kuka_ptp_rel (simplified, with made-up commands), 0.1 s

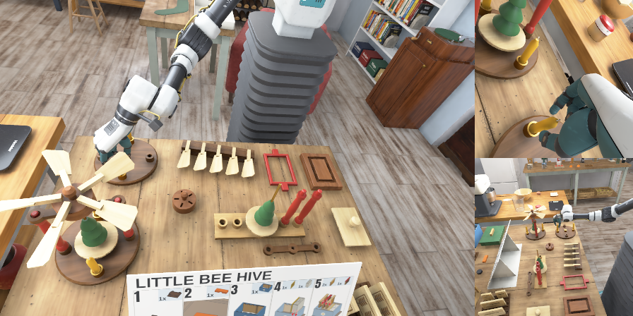R joints 16 38 66 9 -59 47, 460 -609 96, 0 -1 -100, 60 -80 0, 16, tips 16 24 124, 15 66 125, 7 44 65, -10 41 58, -22 40 52. Torso joints 441. Base. Camera 976 -423 714, -64 21 -74, 13 98 17

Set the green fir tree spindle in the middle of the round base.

GRIP(16.1)
